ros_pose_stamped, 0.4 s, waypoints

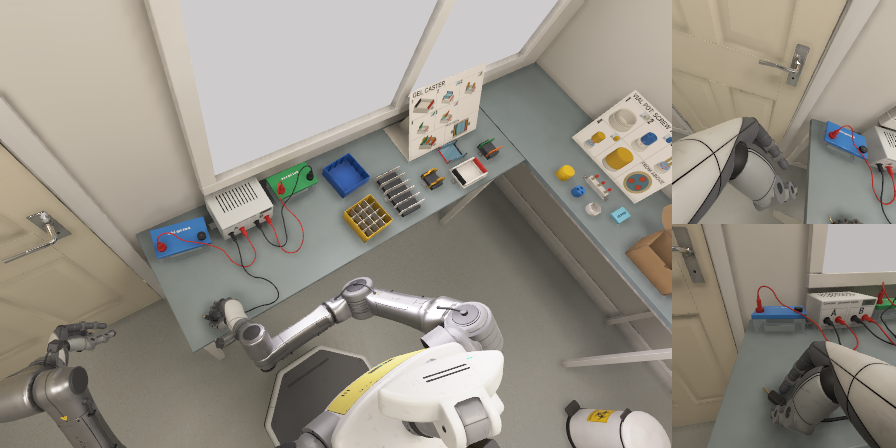R 509 237 796, 24 52 -82, 90 -43 0, 9, tips 16 33 134, 16 69 135, 7 47 80, -11 43 71. L 564 461 1021, -2 -71 -70, -84 -37 40, 10, tips 15 -32 134, 16 -69 136, 7 -48 80, -11 -43 72. Base. Camera 238 218 2029, 25 -37 -89, -54 -82 18
right_pose: {position: {x: 0.5091, y: 0.2371, z: 0.7961}, orientation: {x: -0.805, y: -0.511, z: -0.254, w: 0.162}}
right_gripper: {position: 0.0092}
right_thumb: {thumb_x: 0.0156, thumb_y: 0.0325, thumb_z: 0.1341}
right_index: {index_x: 0.0164, index_y: 0.0692, index_z: 0.1353}
right_middle: {middle_x: 0.0072, middle_y: 0.0468, middle_z: 0.0800}
right_ring: {ring_x: -0.0107, ring_y: 0.0433, ring_z: 0.0711}
left_pose: {position: {x: 0.5644, y: 0.4610, z: 1.0206}, orientation: {x: 0.810, y: -0.441, z: 0.176, w: 0.345}}
left_gripper: {position: 0.0101}
left_thumb: {thumb_x: 0.0155, thumb_y: -0.0321, thumb_z: 0.1343}
left_index: {index_x: 0.0165, index_y: -0.0692, index_z: 0.1356}
left_middle: {middle_x: 0.0071, middle_y: -0.0475, middle_z: 0.0802}
left_ring: {ring_x: -0.0107, ring_y: -0.0431, ring_z: 0.0718}
base: {forward: 0.0000, left: 0.0000, turn_left: 0.000}

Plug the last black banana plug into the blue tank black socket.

right_pose: {position: {x: 0.5102, y: 0.2388, z: 0.7981}, orientation: {x: -0.803, y: -0.515, z: -0.254, w: 0.162}}
right_gripper: {position: 0.0004}
right_thumb: {thumb_x: 0.0159, thumb_y: 0.0387, thumb_z: 0.1341}
right_index: {index_x: 0.0167, index_y: 0.0618, index_z: 0.1354}
right_middle: {middle_x: 0.0071, middle_y: 0.0469, middle_z: 0.0802}
right_ring: {ring_x: -0.0106, ring_y: 0.0432, ring_z: 0.0708}
left_pose: {position: {x: 0.5639, y: 0.4615, z: 1.0209}, orientation: {x: 0.811, y: -0.439, z: 0.177, w: 0.344}}
left_gripper: {position: 0.0111}
left_thumb: {thumb_x: 0.0153, thumb_y: -0.0325, thumb_z: 0.1343}
left_index: {index_x: 0.0163, index_y: -0.0695, index_z: 0.1356}
left_middle: {middle_x: 0.0070, middle_y: -0.0477, middle_z: 0.0788}
left_ring: {ring_x: -0.0108, ring_y: -0.0436, ring_z: 0.0711}
base: {forward: 0.0004, left: -0.0001, turn_left: 0.000}
